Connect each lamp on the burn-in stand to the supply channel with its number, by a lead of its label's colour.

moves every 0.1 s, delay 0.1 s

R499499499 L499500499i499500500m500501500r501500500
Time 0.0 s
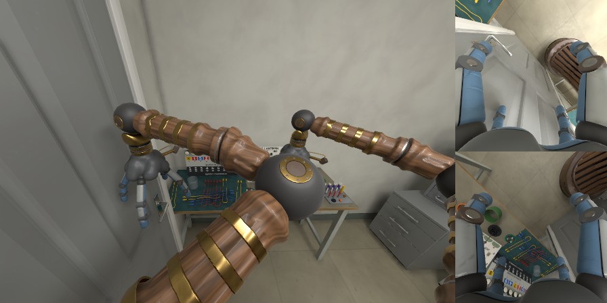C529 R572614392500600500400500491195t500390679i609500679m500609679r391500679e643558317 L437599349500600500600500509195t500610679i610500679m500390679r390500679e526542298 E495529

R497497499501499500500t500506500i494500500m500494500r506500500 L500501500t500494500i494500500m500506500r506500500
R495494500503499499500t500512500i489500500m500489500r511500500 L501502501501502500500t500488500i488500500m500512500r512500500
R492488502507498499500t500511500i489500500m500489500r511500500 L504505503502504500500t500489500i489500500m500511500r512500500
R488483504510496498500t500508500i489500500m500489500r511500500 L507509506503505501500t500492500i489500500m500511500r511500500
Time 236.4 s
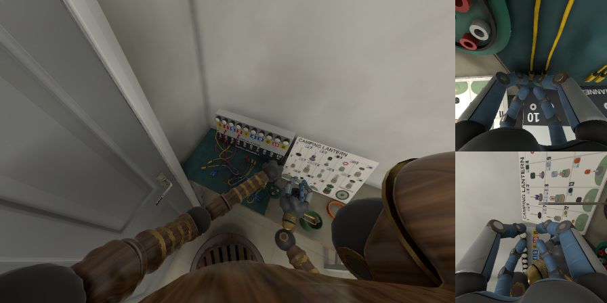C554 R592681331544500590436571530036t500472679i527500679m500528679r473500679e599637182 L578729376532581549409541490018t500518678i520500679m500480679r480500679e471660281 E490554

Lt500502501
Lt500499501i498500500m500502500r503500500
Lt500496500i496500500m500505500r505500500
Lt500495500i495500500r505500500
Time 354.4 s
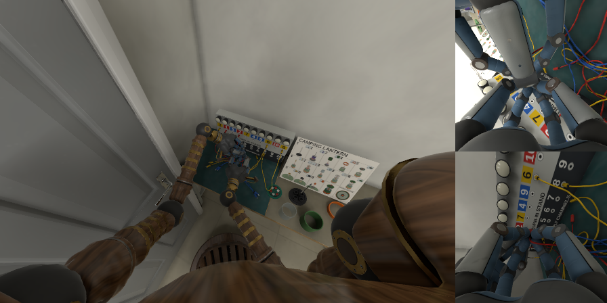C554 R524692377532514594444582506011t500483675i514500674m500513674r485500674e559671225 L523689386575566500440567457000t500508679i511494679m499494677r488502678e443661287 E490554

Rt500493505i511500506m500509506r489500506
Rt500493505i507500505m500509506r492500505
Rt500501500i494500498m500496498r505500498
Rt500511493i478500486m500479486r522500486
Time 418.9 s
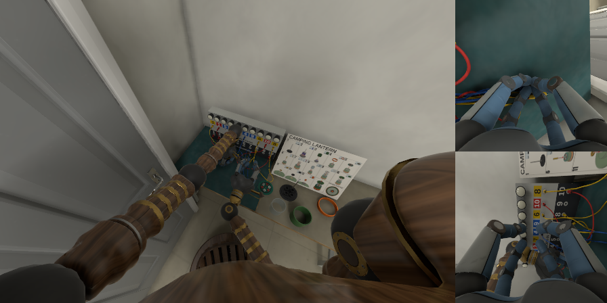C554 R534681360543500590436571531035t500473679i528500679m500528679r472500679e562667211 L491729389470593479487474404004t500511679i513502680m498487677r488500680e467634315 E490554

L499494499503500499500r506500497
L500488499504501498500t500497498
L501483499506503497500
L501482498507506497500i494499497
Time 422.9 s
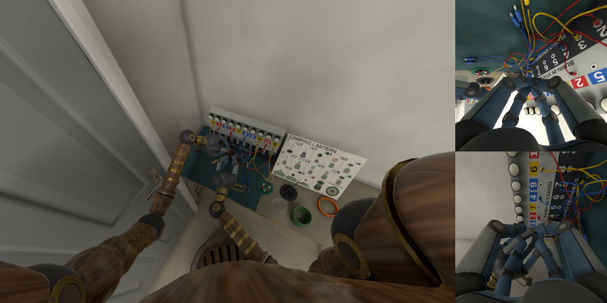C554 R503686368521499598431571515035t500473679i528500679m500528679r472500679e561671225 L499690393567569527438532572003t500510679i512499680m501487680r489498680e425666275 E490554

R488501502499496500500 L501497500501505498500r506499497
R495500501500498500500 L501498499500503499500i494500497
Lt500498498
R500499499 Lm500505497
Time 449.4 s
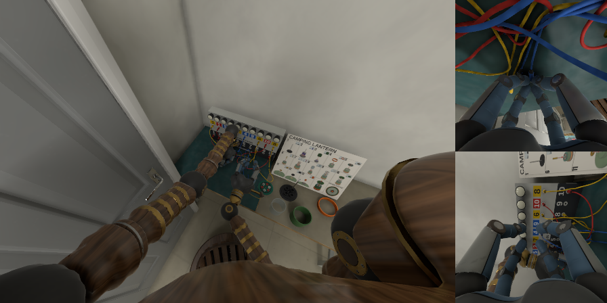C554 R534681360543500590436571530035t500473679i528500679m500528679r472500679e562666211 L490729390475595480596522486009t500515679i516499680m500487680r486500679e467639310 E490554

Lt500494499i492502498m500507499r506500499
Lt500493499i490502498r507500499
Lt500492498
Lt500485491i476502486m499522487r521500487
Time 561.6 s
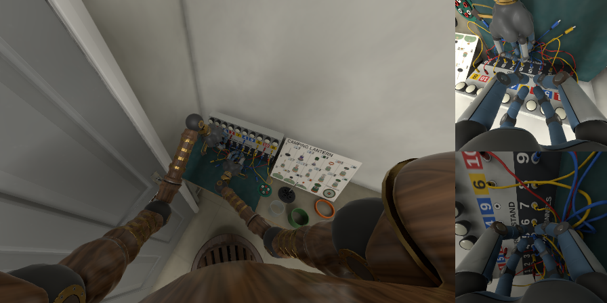C554 R522724403543513590432570522027t500477679i524500679m500524679r477500679e551675264 L492681397540587529418548469020t500520679i520500679m500480679r480500679e430661287 E490554

hold
hold
Re500505500 Le496502505
R500498499e501511498 L500499499e495506507
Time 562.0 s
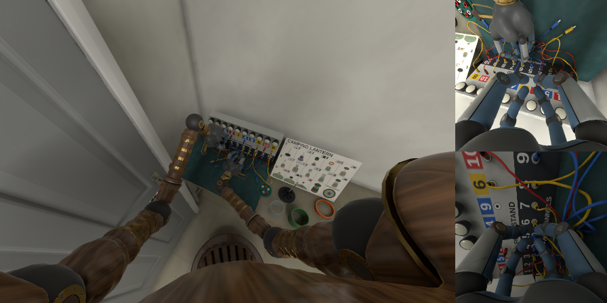C554 R522724403543512590432570523026t500477679i523500679m500523679r477500679e551675264 L492681397540587529418548469020t500520679i520500679m500480679r480500679e430661287 E490554

Re502515497 L500498499e497509508
Re502516497 Le499511509
Re502518497 Le499512510
R500499499e502520497 Le498513511
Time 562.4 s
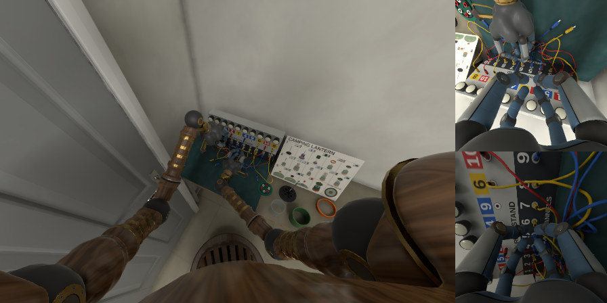C554 R522719403543513590432570522026t500477679i523500679m500523679r477500679e553675262 L492675397540587529418548469020t500520679i520500679m500480679r480500679e429659289 E490554

Re502520497 Le498513511
Re501519498 Le498512510
Re501517499 L500499499e499510509
Re501514500 Le499509508
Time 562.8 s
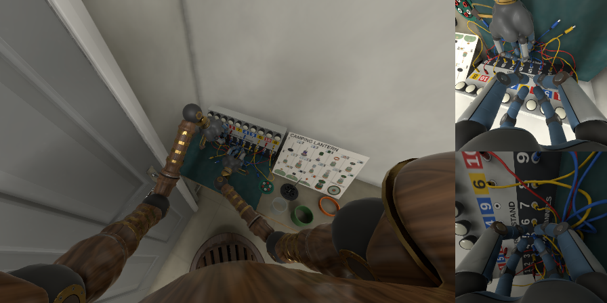C554 R521710403542513590432570522026t500477679i523500679m500523679r477500679e554675260 L492667397540587530418548469020t500520679i520500679m500480679r480500679e428657293 E490554

R500500499e500511500 Le499507507
Re499508501 L500499499
L500500499
hold
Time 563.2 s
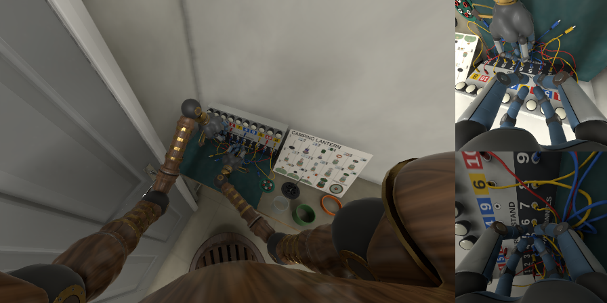C554 R522705403543513590432570522026t500477679i523500679m500523679r477500679e555675259 L492662397540587529418548469020t500520679i520500679m500480679r480500679e428655295 E490554

hold
hold
R499496495t500499500i501500500m500501500r499500500
R497490490501500499500t500497500i502500500m500503500r497500500
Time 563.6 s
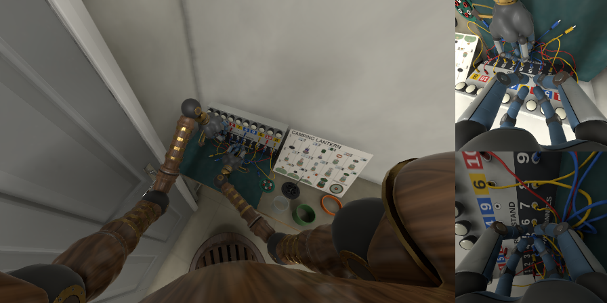C554 R522705403543512590432570523026t500477679i523500679m500523679r477500679e555675259 L492662397540587529418548469020t500520679i520500679m500480679r480500679e428655295 E490554

R495484484502500499500
R494478479503500499500t500498500i503500500m500503500r497500500
R493472473504500498500t500498500
R492467468504501498500t500498500i503500500m500502500r498500500
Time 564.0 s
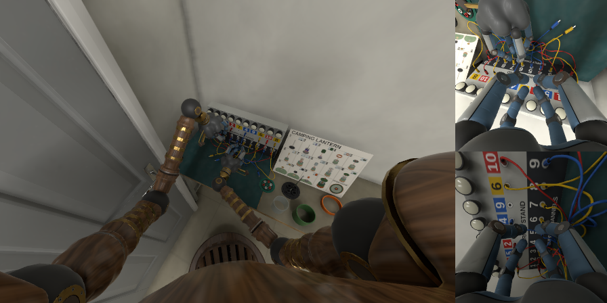C554 R519697395542509590433570524032t500474679i526500679m500526679r474500679e557675255 L492662397540587529418548469020t500520679i520500679m500480679r480500679e428655295 E490554

R492466466504501498500
R494467467505501498500 L501499498
R501472468504500498500 L505500497500502500500
R510476469503500498500 L511501494500505501500
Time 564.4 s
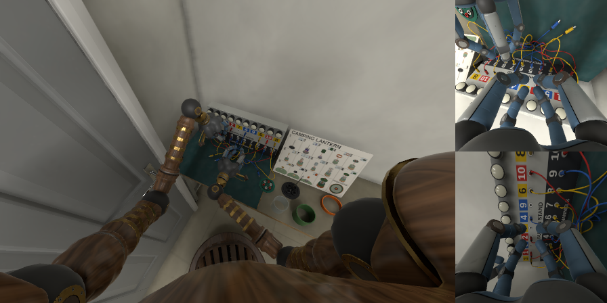C554 R516682381543503590435571528035t500472679i528500679m500527679r473500679e562675247 L492662397540587529418548469020t500520679i520500679m500480679r480500679e428655296 E490554

R521482470503501499500 L520502491501507502500
R530488472 L528504488502510503500
R537493473 L536505484502513504500
R541495473501500499500 L540506482502515505500
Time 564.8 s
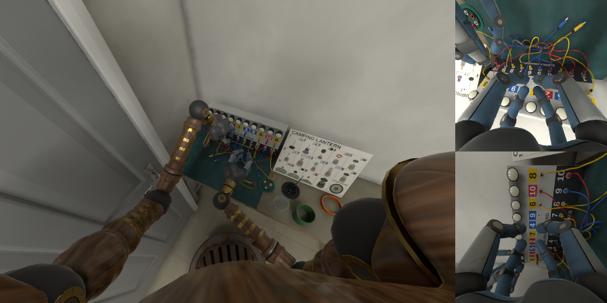C554 R527675368543501590436571530035t500472679i528500679m500527679r472500679e571673235 L502663393540588525413545481020t500520679i520500679m500480679r480500679e430655297 E490554

R543496474 L542507481502516505500
R543496474 L543506481502516505500
R542496474 L543506481502517504500
R541496473 L543506480502517504500
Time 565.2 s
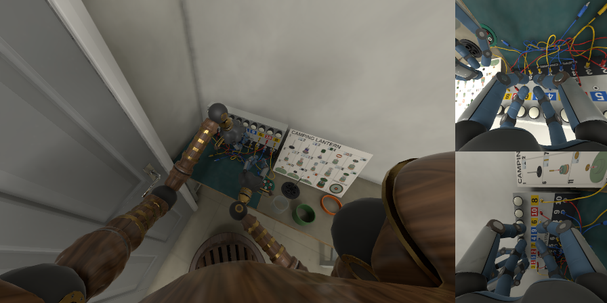C554 R545673357542501591436571530035t500472679i528500679m500527679r472500679e584666219 L521667385538591518408538505020t500520679i520500679m500480679r480500679e436652300 E490554

R541496474 L542505481502516505500
R540496475 L542506480502516505500
R534496477 L542506480502516504500
R528497481 L542506481502516504500
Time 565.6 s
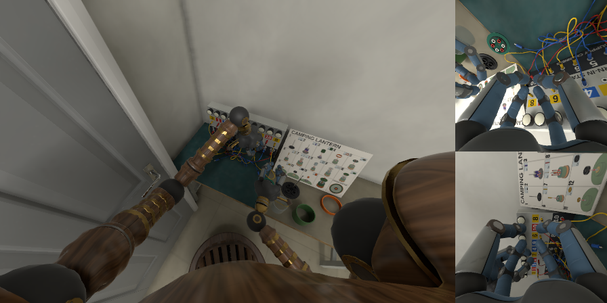C554 R564672347543501590436571530035t500472679i528500679m500527679r472500679e596656204 L540670377535593511409530529020t500520679i520500679m500480679r480500679e443648306 E490554

R520498486 L541506482502516504500
R513498491 L540508482501516504500
R505499495 L534514484499514504500
L526521488497512505500
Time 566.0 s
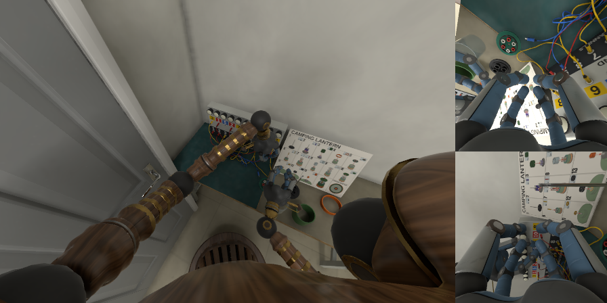C554 R572671342543500590436571530035t500472679i528500679m500527679r472500679e602648197 L558674369530595505417523551020t500520679i520500679m500480679r480500679e453642311 E490554

L517529492494509506500
L510535496491507506500
R499499499 L504539498489506506500
L501541499488505507500
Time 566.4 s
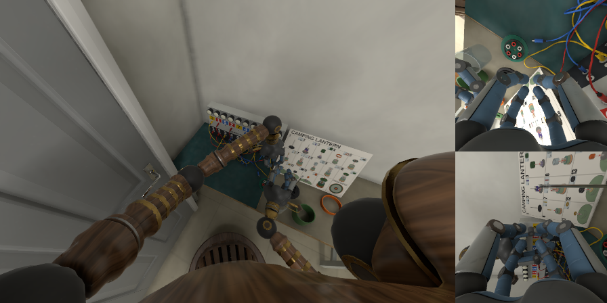C554 R572671341543500590436571530035t500472679i528500679m500527679r472500679e602648197 L565688366520597490423522559020t500520679i520500679m500480679r480500679e464636315 E490554

L500537500490503506500
L500530501492502505500
L499522500494502504500
L499514499497501502500
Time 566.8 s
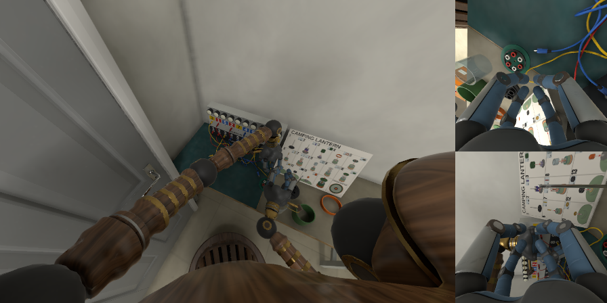C554 R571671341543500590436571530035t500472679i528500679m500527679r472500679e602648197 L565704366510596473424525560020t500520679i520500679m500480679r480500679e477627317 E490554

L498506499499500501500
hold
hold
hold
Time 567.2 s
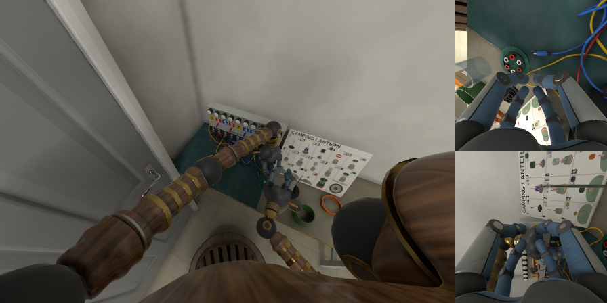C554 R571671341543500590436571530035t500472679i528500679m500527679r472500679e602648197 L565707366509595471424525560020t500520679i520500679m500480679r480500679e482624317 E490554

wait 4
L498499499
hold
hold
hold
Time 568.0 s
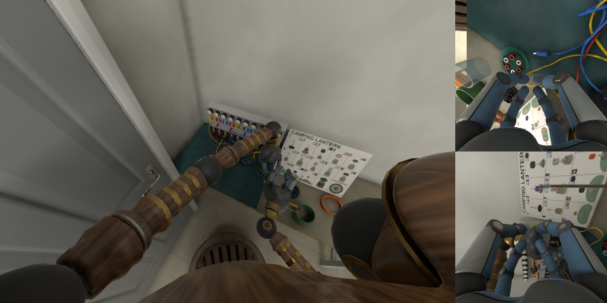C554 R571671341543500590436571530035t500472679i528500679m500527679r472500679e602648197 L565707366509595471424525560020t500520679i520500679m500480679r480500679e482624317 E490554

L496503495498500501500
L492509491495500502500
L487514487492500502500
L484516487491500503500
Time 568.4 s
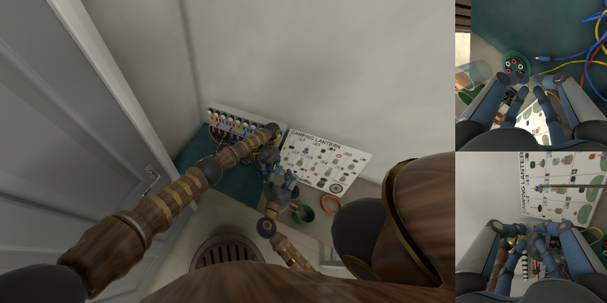C554 R571671341543500590436571530035t500472679i528500679m500527679r472500679e602648197 L562710363507594466423527558020t500520679i520500679m500480679r480500679e483624317 E490554

L481514493493499502500
L479509500
L480508503499500500500
L485507503
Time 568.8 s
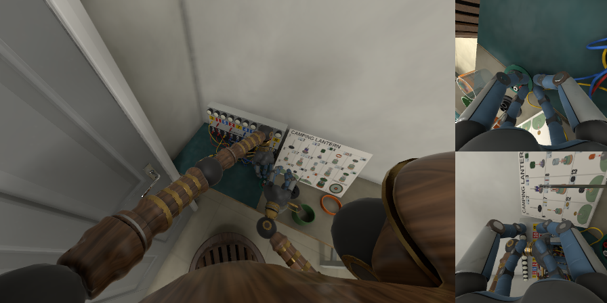C554 R571671341543500590436571530035t500472679i528500679m500527679r472500679e602648197 L554716362505591458422530555020t500520679i520500679m500480679r480500679e483624316 E490554

L492506502
L497505500
L499502499
hold
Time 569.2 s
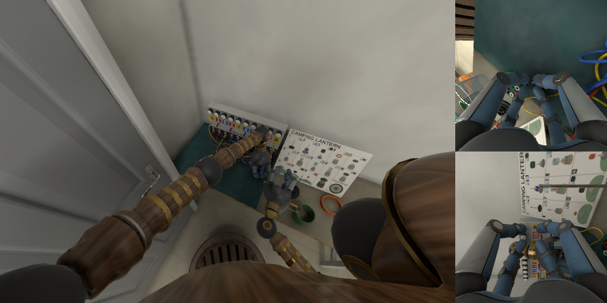C554 R572671341543500590436571530035t500472679i528500679m500527679r472500679e602648197 L551719363505590458422530555020t500520679i520500679m500480679r480500679e482624317 E490554

Lt500497500i497500500m500503500r503500500
L499499498t500495500i495500500m500506500r505500500
Lt500495500i495500500r506500500
Lt500494500i494500500m500506500r506500500
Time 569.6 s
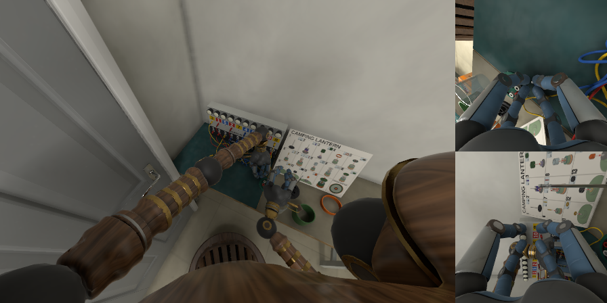C554 R571671341543500590436571530035t500472679i528500679m500527679r472500679e602648197 L551719363505591458422530555013t500517679i517500679m500484680r483499680e482624317 E490554

Lt500494500i494500500m500506500r507501499
Lt500493499i494500499m500506499r509502498
Lt500492499i493499499m500507499r510502498
Lt500490495i489499494m500512494r515503492
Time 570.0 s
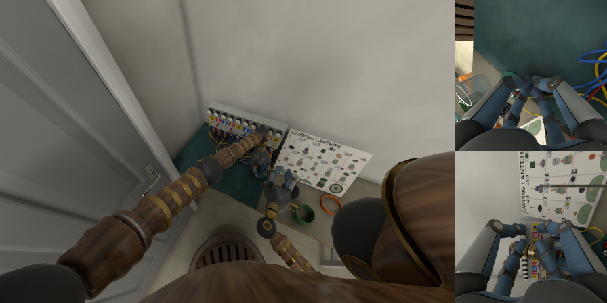C554 R571671341543500590436571530035t500472679i528500679m500527679r472500679e602648197 L551719363505591458422530555005t500513681i512501680m500489680r485497682e482624317 E490554

Lt500477486i470499480m500530480r533503478
Lt500466475i456500464m500545463r548503461
Lt500465473i453500459m500547458r550503457
Lt500466474m500546459
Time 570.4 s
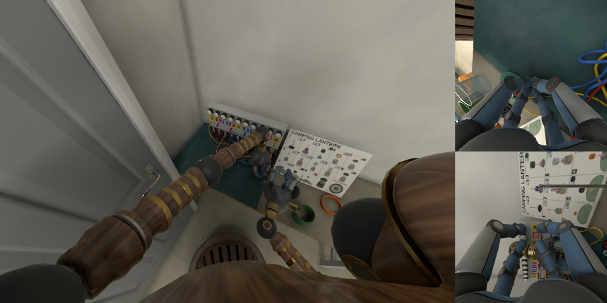C554 R571671341543500590436571530035t500472679i528500679m500527679r472500679e602648197 L551719363505591458422530555000t500509680i510501679m500492679r488497681e482624317 E490554

Lt500469478i457499465m500542465r545503463
Lt500472480i461499469m500539469r542503467
Lt500469477i457499464m500542464r545503462
Lt500466474i454500459m500546459r549503457
hold
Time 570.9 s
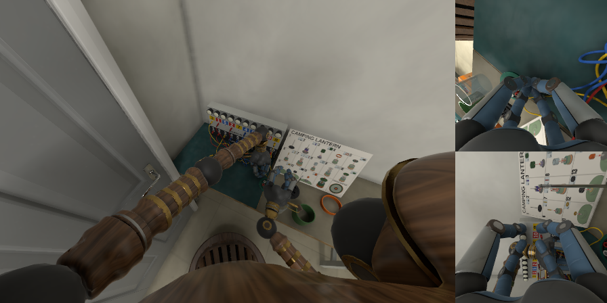C554 R571671341543500590436571530035t500472679i528500679m500527679r472500679e602648197 L551719363505591458422530555000t500509679i510500679m500492679r488496681e482624317 E490554

Lt500469477i457499464m500543464r546504462
Lt500474483i463499473m500536473r539504471
Lt500479487i471499480m500529480r531504479
hold
